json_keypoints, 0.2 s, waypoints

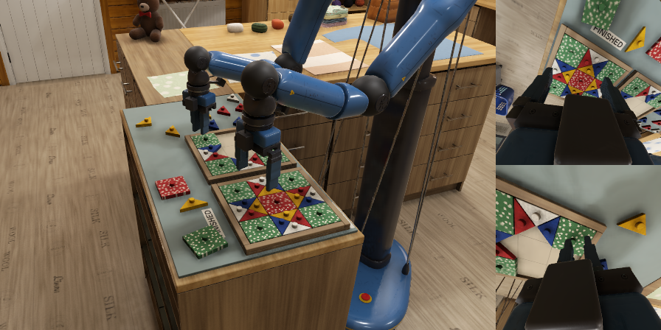R 504 -303 949, 0 1 -100, 26 -96 0, 23. L 632 118 1052, 0 0 -100, 0 -100 0, 94. Base. Camera 1186 752 1610, -54 -65 -54, -77 63 2
{"right": {"points": [503.5, -303.3, 1069.2, 498.1, -281.8, 949.3, 509.5, -323.5, 949.1]}, "left": {"points": [631.6, 118.0, 1172.4, 631.6, 61.0, 1052.4, 631.8, 175.0, 1052.4]}, "base": [0.0, 0.0, 0.000]}

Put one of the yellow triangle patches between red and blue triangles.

{"right": {"points": [520.4, -360.9, 1068.8, 515.1, -340.8, 948.7, 526.9, -382.5, 949.0]}, "left": {"points": [631.8, 117.6, 1172.3, 631.7, 60.7, 1052.3, 631.9, 174.7, 1052.4]}, "base": [0.1, 0.0, 0.000]}
